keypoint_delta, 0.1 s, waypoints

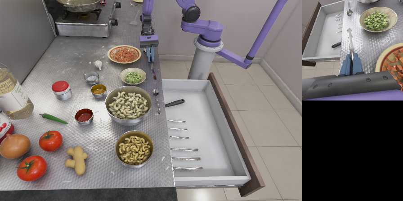R 30 498 753, 16 70 -69, -99 7 -15, 10. Camera 669, 5 73 68, 100 -6 0

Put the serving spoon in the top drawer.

R500480498492501498510500501
